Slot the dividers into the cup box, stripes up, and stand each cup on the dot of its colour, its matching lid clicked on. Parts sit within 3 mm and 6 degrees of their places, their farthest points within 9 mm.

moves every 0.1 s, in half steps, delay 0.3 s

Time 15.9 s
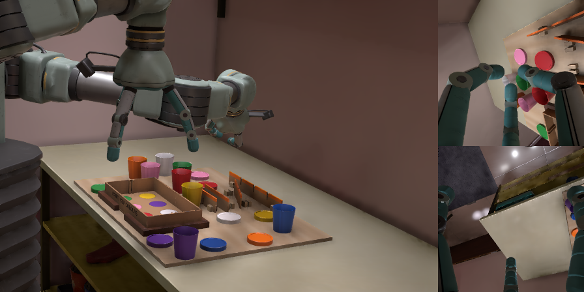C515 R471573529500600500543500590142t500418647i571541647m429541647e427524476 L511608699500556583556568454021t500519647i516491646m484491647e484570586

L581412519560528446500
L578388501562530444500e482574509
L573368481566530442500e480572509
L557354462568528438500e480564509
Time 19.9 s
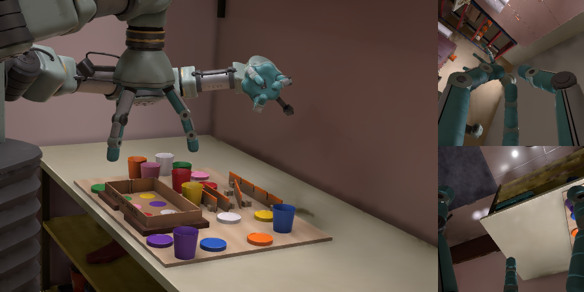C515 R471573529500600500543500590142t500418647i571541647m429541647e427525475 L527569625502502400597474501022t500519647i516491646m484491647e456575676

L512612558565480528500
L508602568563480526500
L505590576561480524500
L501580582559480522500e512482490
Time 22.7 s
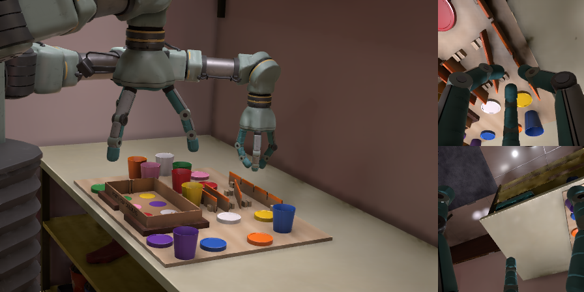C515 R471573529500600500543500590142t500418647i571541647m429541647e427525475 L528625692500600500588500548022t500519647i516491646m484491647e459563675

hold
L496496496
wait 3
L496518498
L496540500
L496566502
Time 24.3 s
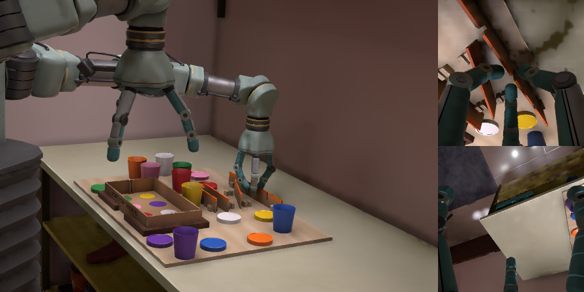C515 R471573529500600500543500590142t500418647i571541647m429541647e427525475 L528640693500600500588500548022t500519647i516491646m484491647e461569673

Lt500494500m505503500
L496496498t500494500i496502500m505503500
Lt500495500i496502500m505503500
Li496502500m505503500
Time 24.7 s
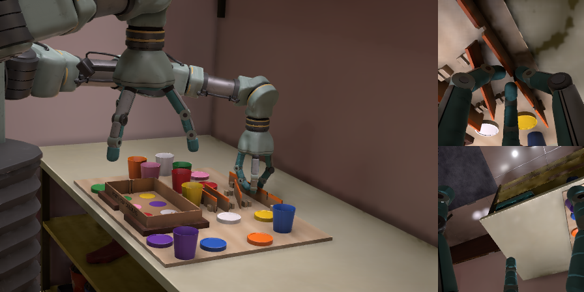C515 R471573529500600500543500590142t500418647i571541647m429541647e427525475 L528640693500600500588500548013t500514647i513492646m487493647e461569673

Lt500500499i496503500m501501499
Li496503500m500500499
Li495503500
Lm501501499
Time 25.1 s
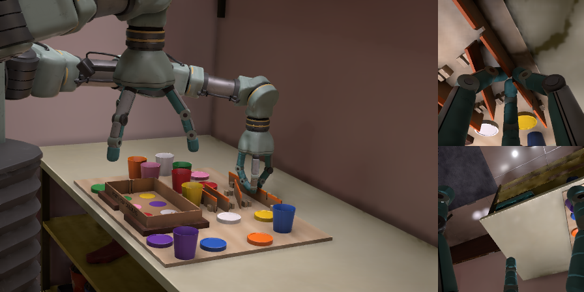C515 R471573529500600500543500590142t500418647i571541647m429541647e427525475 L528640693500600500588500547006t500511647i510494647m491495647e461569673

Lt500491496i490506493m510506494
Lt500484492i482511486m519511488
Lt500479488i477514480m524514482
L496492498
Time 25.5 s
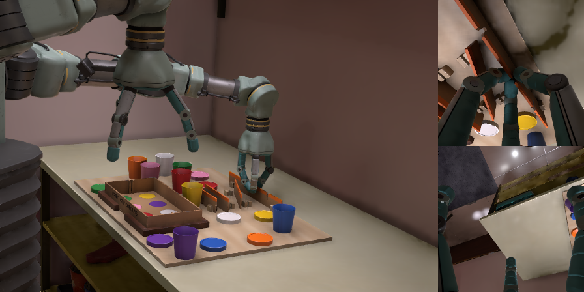C515 R471573529500600500543500590142t500418647i571541647m429541647e427525475 L528640693500600500588500548003t500512647i506496647m492495646e461569673

L496490498
hold
hold
hold
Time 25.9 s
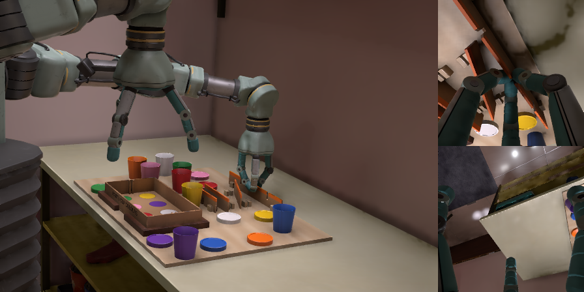C515 R471573529500600500543500590142t500418647i571541647m429541647e427525475 L528640693500600500588500548000t500510646i505497646m494497645e461569673

hold
L496474496
L494450496
L482414491
L465394483
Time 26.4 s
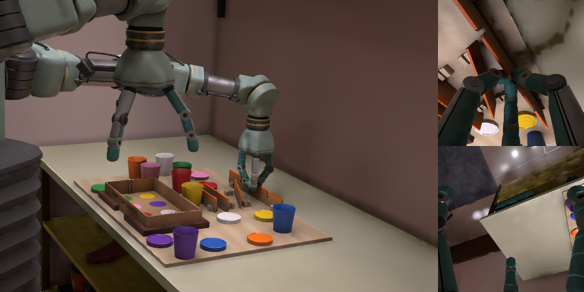C515 R471573529500600500543500590142t500418647i571541647m429541647e427525475 L528639693500600500588500548000t500510646i505497646m494497645e461569673

L441404470
L418430457
L394460446502500502500
L374480434
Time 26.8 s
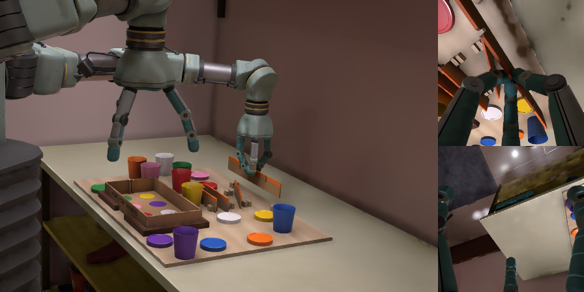C515 R471573529500600500543500590142t500418647i571541647m429541647e427525475 L525625691500600500588500548000t500510646i505497646m494496645e454562679

L359490427502500502500
L351496421
L349498419500500502500
L347500417e405494535
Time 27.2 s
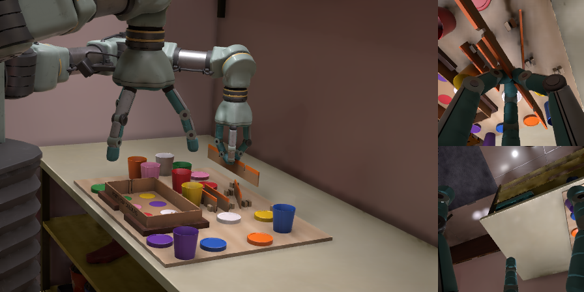C515 R471573529500600500543500590142t500418647i571541647m429541647e427525475 L507621681500600502588499548000t500510646i505497646m494496645e437560691

L351504419500500502500
L355510423500500502500
L374522432
L402536447
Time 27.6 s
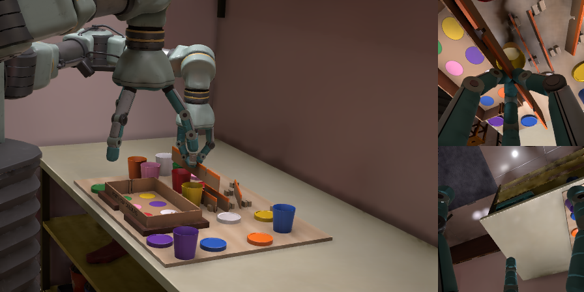C515 R471573529500600500543500590142t500418647i571541647m429541647e427525476 L484621669500600503588499548000t500510646i505497646m494496645e420558697

L437538464
hold
L486512492
hold
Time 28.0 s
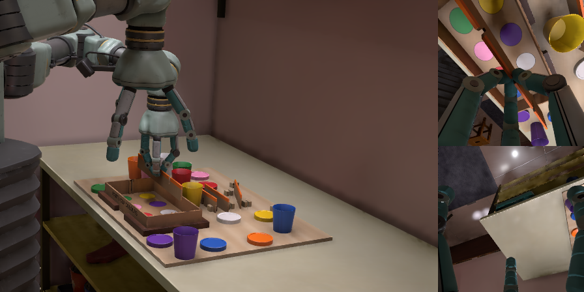C515 R471573529500600500543500590142t500418647i571541647m429541647e427525476 L467626659500600503588499548000t500510646i505497646m494496645e411558699

hold
hold
hold
hold
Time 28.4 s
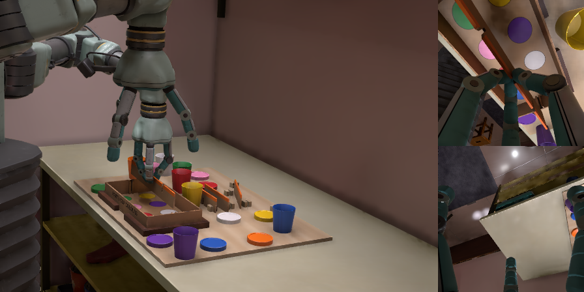C515 R471573529500600500543500590142t500418647i571541647m429541647e427525476 L465628659499600503588500548000t500510646i505497646m494496645e410558699

L500496500
L500498502
hold
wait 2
L498502500502498500500
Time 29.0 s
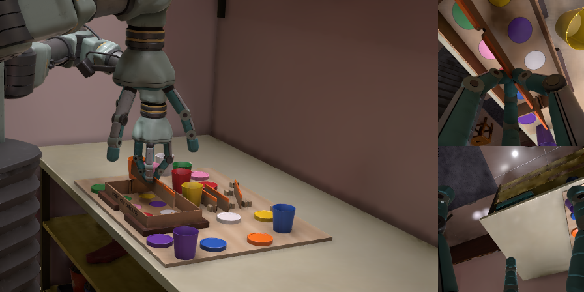C515 R471573529500600500543500590142t500418647i571541647m429541647e427525476 L465627659499600503588500548000t500510646i505497646m494496645e410558699

L496508500
L496512498502498500500
L496512498
L498510496e512510498
L500508494
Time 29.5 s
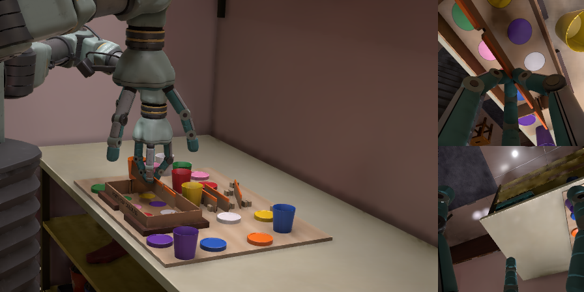C515 R471573529500600500543500590142t500418647i571541647m429541647e427525476 L465629659499600503588499548000t500510646i505497646m494496645e410558699

L502506494
L500506496498500498500
L498506500496500498500
L496508502
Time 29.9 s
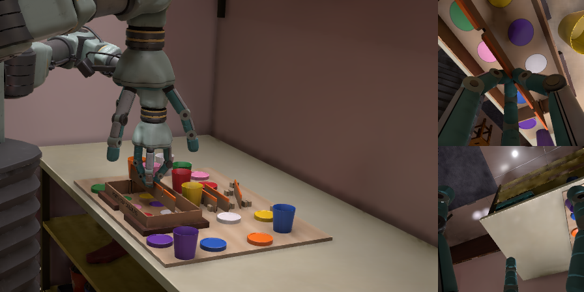C515 R471573529500600500543500590142t500418647i571541647m429541647e427525476 L465631659499600504587499549000t500510646i505497646m494496645e411559699

L496512502496500498500
L496516502
L496512502498500498500
hold
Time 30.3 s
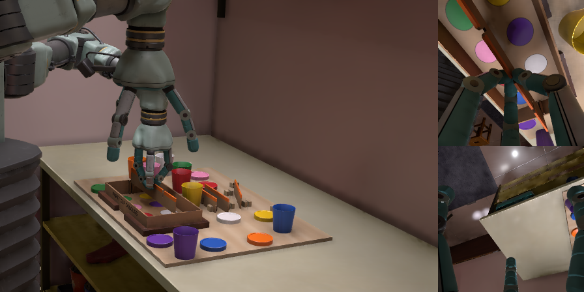C515 R471573529500600500543500590142t500418647i571541647m429541647e427525476 L465632659499600502587500549000t500510646i505497646m494496645e410559699

hold
hold
L498502498
L498506500
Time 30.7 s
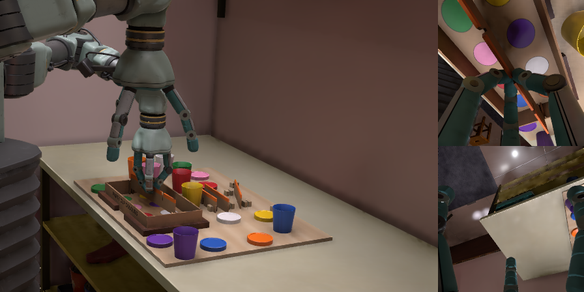C515 R471573529500600500543500590142t500418647i571541647m429541647e427525476 L465634659500600501587499549000t500510646i505497646m494496645e410560699

L498514500
L498518500
L496522500
L496524500
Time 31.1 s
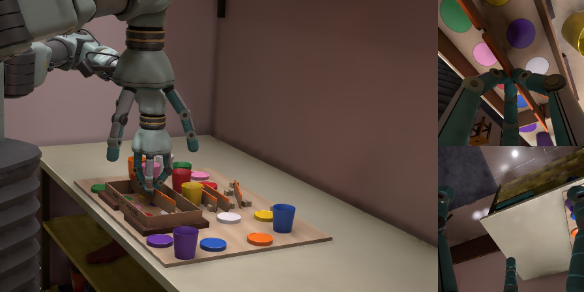C515 R471573529500600500543500590142t500418647i571541647m429541647e427525476 L465635659500600501587499549000t500510646i505497646m494496645e410560699

L496526500
L496524500t500485492i483510487m517510488
L498514500t500495498i494504497m506504497
L498502500t500501500i501500500m499500500
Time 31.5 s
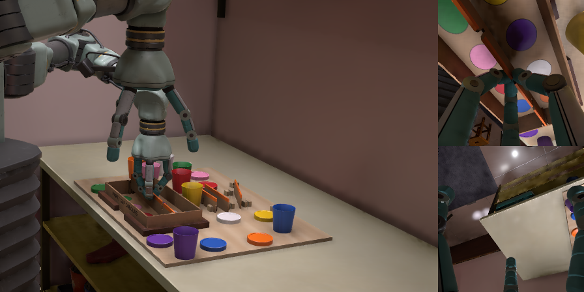C515 R471573529500600500543500590142t500418647i571541647m429541647e427525476 L465639659500600501587499548000t500510646i505497646m494496645e411560699

L498500500t500502500i502499500m498499500
L498498500t500503500i503499500m497499500
L498496500t500504500i503498500m497498500
Lt500508500i510495500m492496501
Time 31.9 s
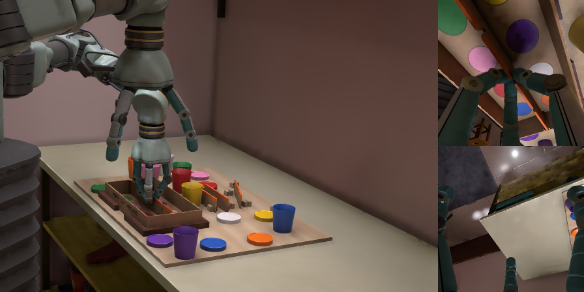C515 R471573529500600500543500590142t500418647i571541647m429541647e427525476 L465640659501600501587499549003t500511646i506495646m493495645e411560699

Lt500505500i510495500m491496501
Lt500503500i507497500m494497501
Li503499501
hold
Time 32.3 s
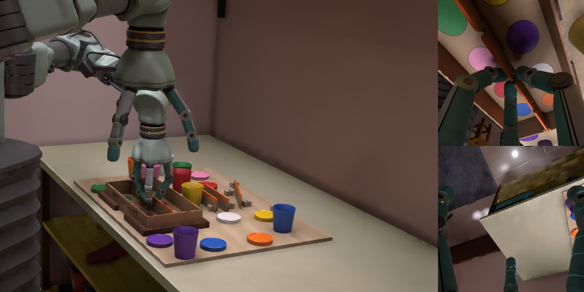C515 R471573530500600500543500590142t500418647i571541647m429541647e427525476 L465640659500600501587499549018t500518646i514491646m486492646e411560699

L498486500
L498466500
L504442504e492498502
L516424509500504500500e498498502
L543428523500510500500
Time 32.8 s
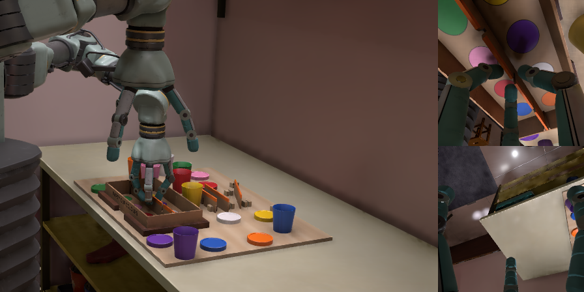C515 R471573529500600500543500590142t500418647i571541647m429541647e427525476 L465639659500600501587499549022t500519646i517490647m484491646e411560699

L577450541500518500500
L610474558500526500500
L633490571500530500500
L643496577500534500500
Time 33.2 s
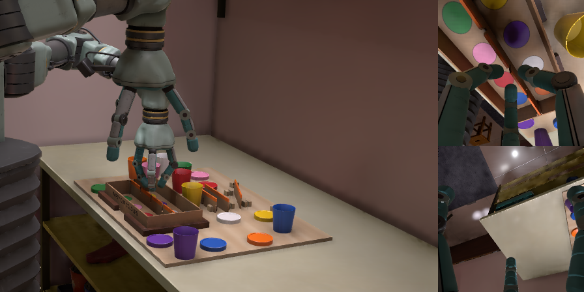C515 R471573529500600500543500590142t500418647i571541647m429541647e427524475 L469629661500600501589499546022t500519646i517490647m484490646e412559699

L645496579500534498500
L643496577500534498500
L639494575500532498500
L620500566502528498500
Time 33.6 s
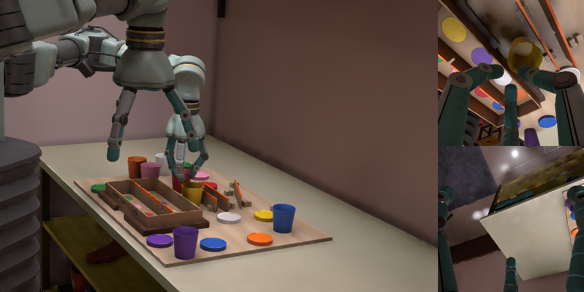C515 R472573529500600500543500590142t500418647i571541647m429541647e427524475 L487627671500600500594500533022t500519646i517490647m484490646e422558697

L592508551502522498500
L557512532502516498500
L529508517
hold
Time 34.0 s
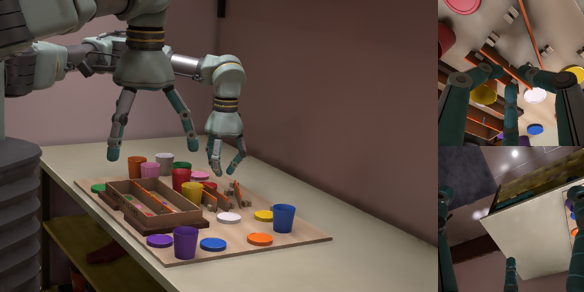C515 R471573529500600500543500590142t500418647i571541647m429541647e427524475 L512627684500600499599501514022t500519646i517490647m484490646e443560687

hold
hold
hold
L498512498
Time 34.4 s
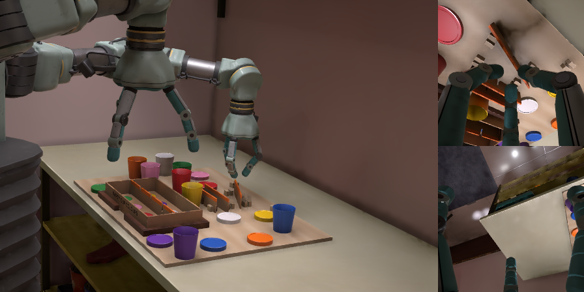C515 R471573529500600500543500590142t500418647i571541647m429541647e427524475 L517629687500600499600500509022t500519646i517490647m484490646e446561685

L498528498
L496546498502500500500
L496552498
L496546498502498500500
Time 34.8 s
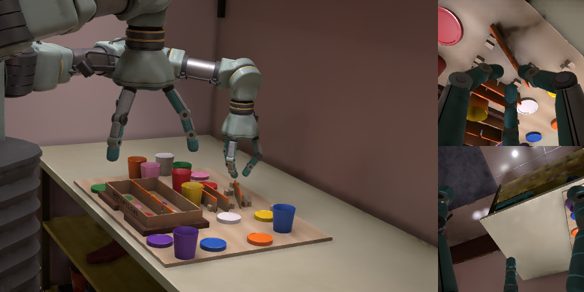C515 R471573529500600500543500590142t500418647i571541647m429541647e427524475 L517630687500600500600500509022t500519646i517490647m484490646e447562685

L498532498
L498518498
hold
hold
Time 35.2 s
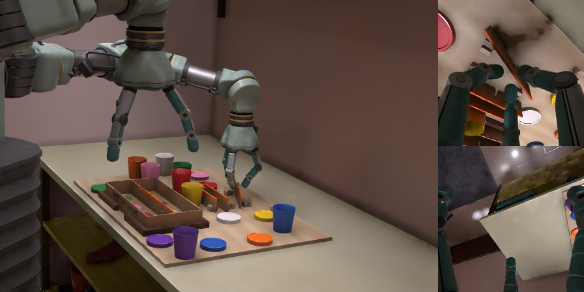C515 R471573529500600500543500590142t500418647i571541647m429541647e427524475 L517638687500600501600500509022t500519646i517490647m484490646e448563684

L496496498t500496500i496502500m503502500
Li495503500
Lt500496500m504502500
Lt500496500i495503499m504502500
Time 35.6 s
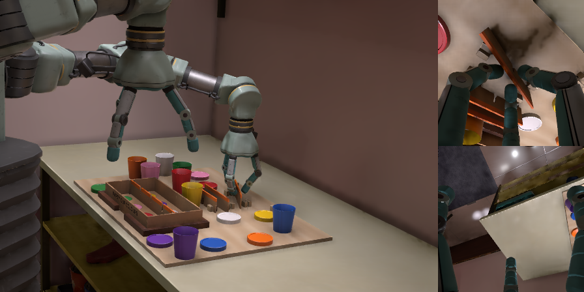C515 R471573529500600500543500590142t500418647i571541647m429541647e427524475 L517640687500600501600500510022t500519646i517490647m484490646e448564684

Lt500496500i495503499m504502500
Lt500496500i496503500m504502500
Lt500496500i496502500m504502500
Lt500501500i501500500m504503500
